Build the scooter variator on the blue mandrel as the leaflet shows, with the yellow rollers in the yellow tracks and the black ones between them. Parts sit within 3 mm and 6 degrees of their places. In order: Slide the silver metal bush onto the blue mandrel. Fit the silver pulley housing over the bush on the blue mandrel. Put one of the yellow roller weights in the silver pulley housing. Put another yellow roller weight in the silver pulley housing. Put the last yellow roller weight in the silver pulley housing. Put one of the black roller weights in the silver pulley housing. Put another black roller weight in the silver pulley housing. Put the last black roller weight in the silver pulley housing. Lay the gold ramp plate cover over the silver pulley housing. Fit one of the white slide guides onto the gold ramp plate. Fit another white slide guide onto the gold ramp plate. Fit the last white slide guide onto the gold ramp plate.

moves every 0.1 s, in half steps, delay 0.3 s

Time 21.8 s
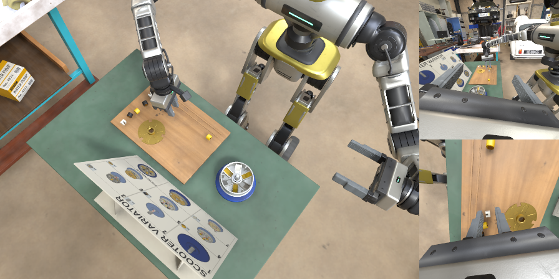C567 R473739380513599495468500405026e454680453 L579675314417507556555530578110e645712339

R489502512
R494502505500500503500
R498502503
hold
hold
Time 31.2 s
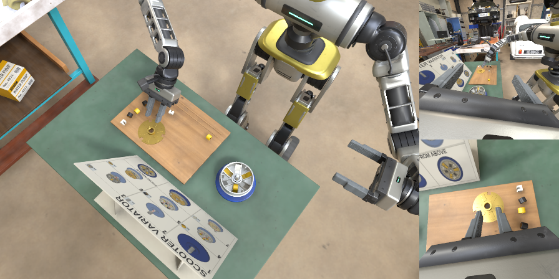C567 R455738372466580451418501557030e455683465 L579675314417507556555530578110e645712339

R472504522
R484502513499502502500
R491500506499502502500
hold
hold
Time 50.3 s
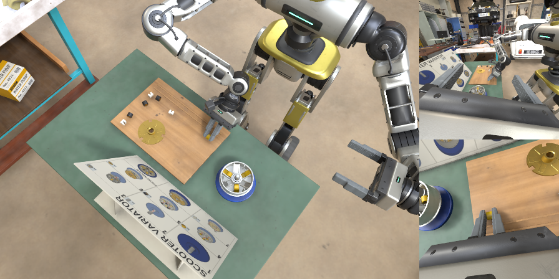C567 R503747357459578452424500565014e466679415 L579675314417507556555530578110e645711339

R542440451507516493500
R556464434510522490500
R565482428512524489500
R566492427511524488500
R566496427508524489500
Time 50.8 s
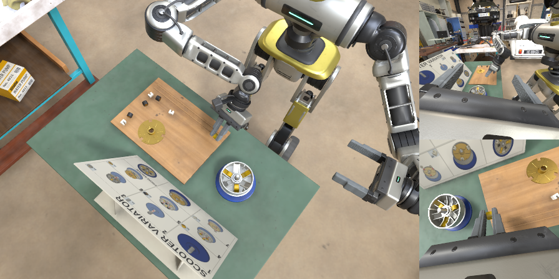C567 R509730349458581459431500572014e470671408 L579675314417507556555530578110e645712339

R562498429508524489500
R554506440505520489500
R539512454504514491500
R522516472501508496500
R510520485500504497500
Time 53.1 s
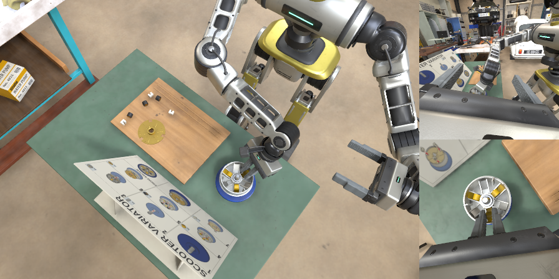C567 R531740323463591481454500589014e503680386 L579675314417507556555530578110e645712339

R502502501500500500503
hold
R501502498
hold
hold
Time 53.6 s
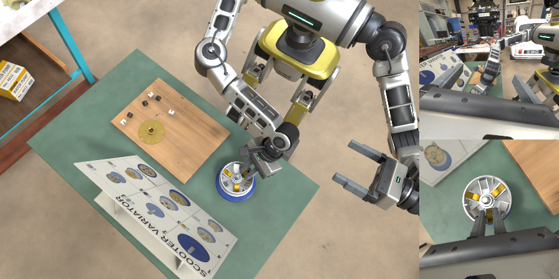C567 R531741323463591481454500589017e503680386 L579675314417507556555530578110e645712339

hold
R503476502
R503454510
R479452529498494503500
R453464553497488505500
R431484567497484505500e405476546
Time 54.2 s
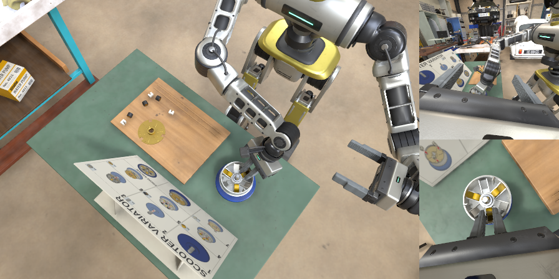C567 R531739324463591481454500589017e503679386 L579675314417507556555530578110e645712339

R424502574498484506504
R421510574498482506500
R421512574495482507500
R421512574495482507500
R421510574497484505500
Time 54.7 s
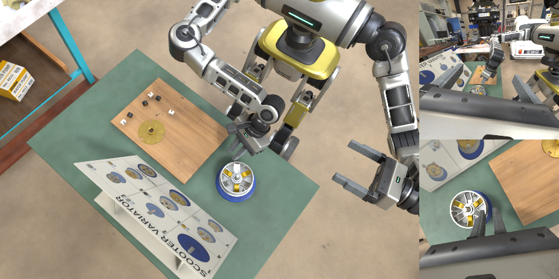C567 R519732338462589474444500583021e484673396 L579675314417507556555530578110e645712339

R421510574497484505500
R421510574495482507500e440490610
R422510573495482507500e450488617
R422510573497484505500e459490628
R424512574495484504500e473498640
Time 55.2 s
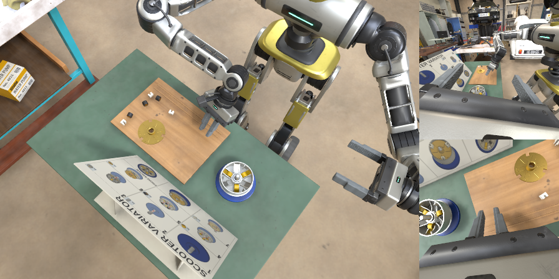C567 R498735358462585464431501573021e462672420 L579675313417507556555530578110e645712339

R424510574494482505500e485498653
R424510574494482505500e503498656
R426508570495484504500
R435508562495486504500
R446506550495488504500
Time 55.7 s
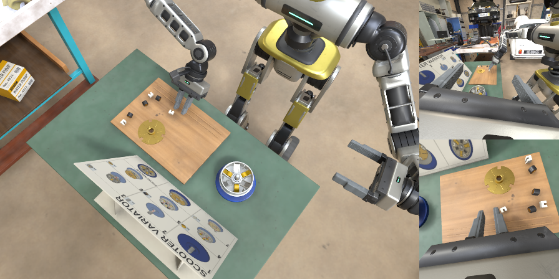C567 R477737379465581453420500560021e453670457 L579675314417507556555530578110e645711339

R463506535
R477504523499496502500
R486502512
R490500508500498500500
R496500502
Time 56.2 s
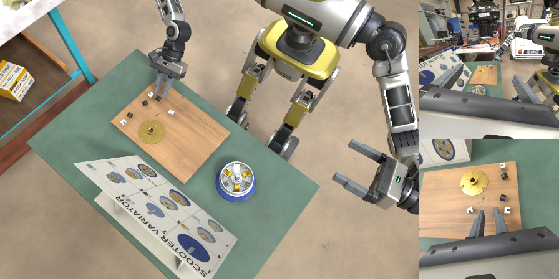C567 R461739394469578445413500549021e461670490 L579675314417507556555530578110e645712339

hold
hold
hold
hold
R500512497500502500500
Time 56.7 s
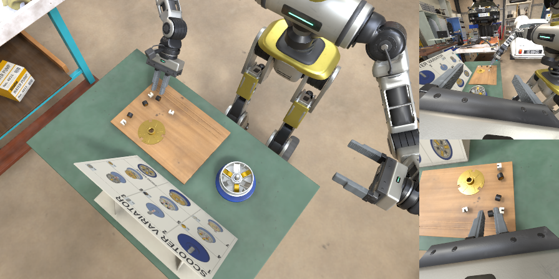C567 R459739396470578445412500548021e462670492 L579675314417507556555530578110e645712339

R497522493
R496530492500502500500
R496530492500502500500
R497526493
R499516494
R498508499
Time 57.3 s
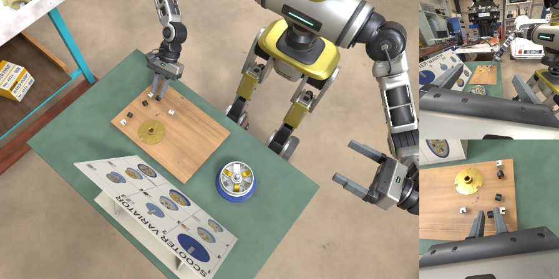C567 R459744395469578445413500549021e460671488 L579675314417507556555530578110e645712339

hold
hold
R500500500500500500492
hold
hold
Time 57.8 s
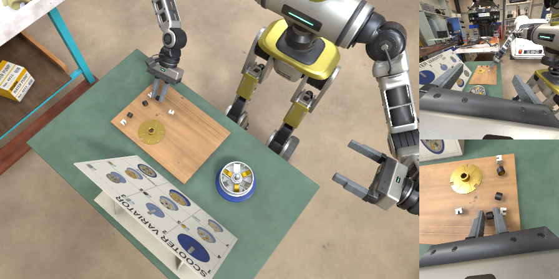C567 R458748394469578445413500550021e459672485 L579675314417507556555530578110e645712339

hold
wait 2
R500476500
R502450497
R516430484501498498500
R531426470504494498500
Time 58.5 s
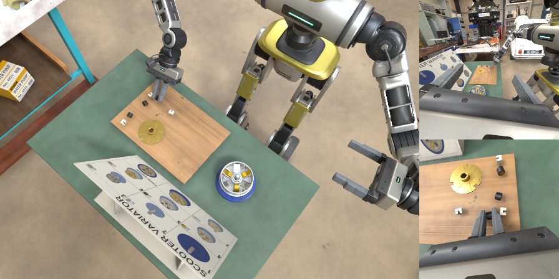C567 R458747394469578445413500550014e459672485 L579675314417507556555530578110e645712339

R552442451506488499500
R567464435507484497500e468484409
R574482425508484496500e470480389
R574492425507484497500e480480379
R576498426507484497500
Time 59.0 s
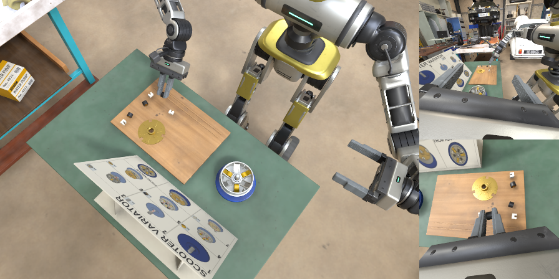C567 R467731385473580446410500544014e458669483 L579675314417507556555530578110e645712339

R576500426507484497500
R577500425507484497500
R577498425507484497500e519490389
R576498426507482497500e529488396
R575498428507482497500e536490400 Le502500501
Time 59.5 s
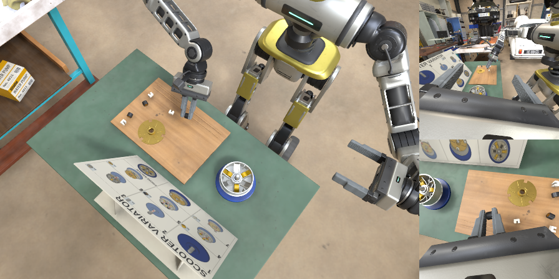C567 R487729365483584448405499530014e453665451 L579675314417507556555530578110e645711339

R575498428507484497500e541496407
R576498426507484497500e549496410
R575502428508484499500
R571498430507484500500
R562504443506486499500
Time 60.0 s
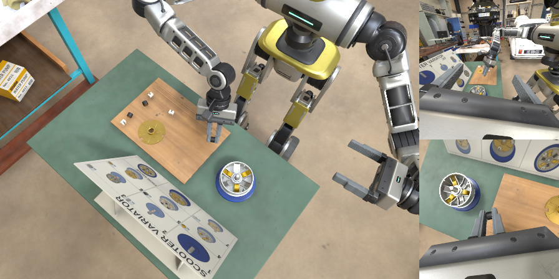C567 R510729342494588454401500513014e464663417 L579675314417507556555530578110e645712339

R547512454503490500500
R527516472501494498500
R512518489500496500500
R502516497
R501510498
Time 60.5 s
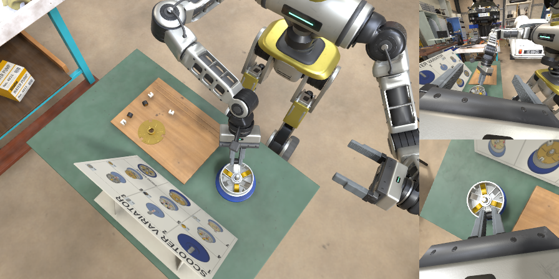C567 R524730328499591458400500503014e475664403 L579675314417507556555530578110e645712339

R500504500
hold
hold
hold
hold
hold
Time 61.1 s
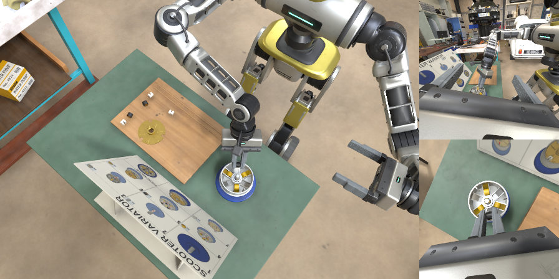C567 R525733327499591458400500501014e477667401 L579675314417507556555530578110e645712339

hold
R500514500500504500500
R502528501500508500500
R502532501
R500526500
R500520500
R502514501
R501506498
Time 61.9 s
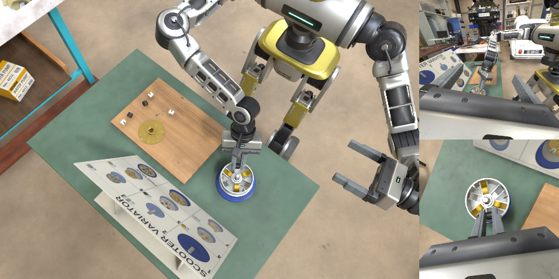C567 R525738327498591458400500505014e478669400 L579675314417507556555530578110e645712339

hold
R500502500
hold
R500502500501500498503
hold
R499502502
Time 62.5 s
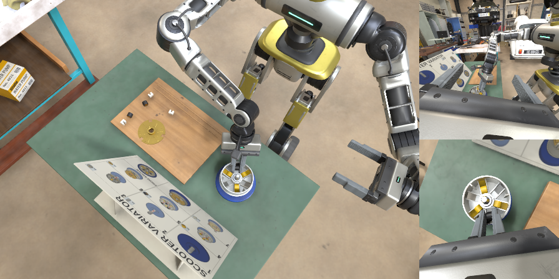C567 R525741327498591458400500505014e478671400 L579675314417507556555530578110e645712339

hold
hold
hold
R499476504e496478502
R494454513500502500500
R470450533497512500500
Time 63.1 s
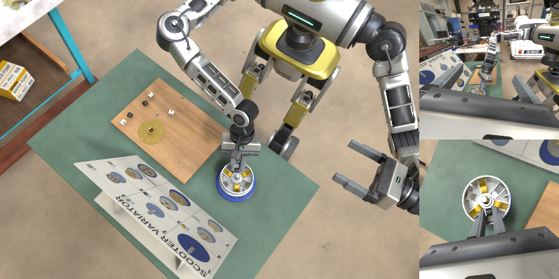C567 R525741327498591458400500505016e478671400 L579675314417507556555530578110e645712339

R442466552494522501500
R421486564493528503500
R413504568493532503510
R412512570493534503500e451502573
R412514570493534503500e457504575
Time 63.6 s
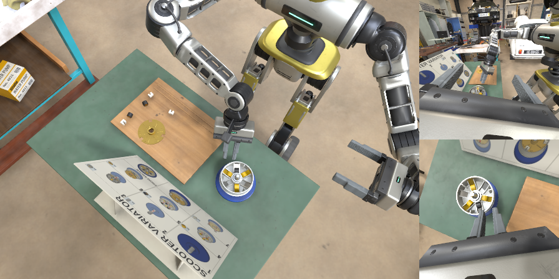C567 R514732338491589455402500519017e468665411 L579675314417507556555530578110e645712339

R412512570493532503500e462508578
R410512569493532503500e464510582
R409512571494534505500e472510583
R411514572494534505500e478510584
R412514570494534505500e482508585
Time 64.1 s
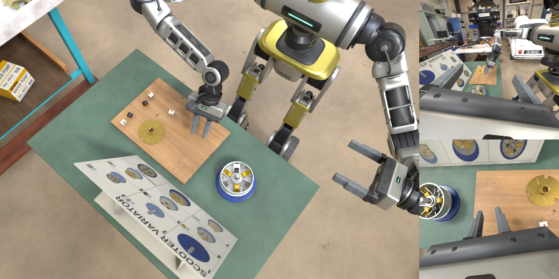C567 R492734356477586454411500546027e458666428 L579675313417507556555530578110e645712338

R409510571494534505500
R409512571495534507500
R412514570495532507500
R423510561495528507500
R438508550497524505500e504500549
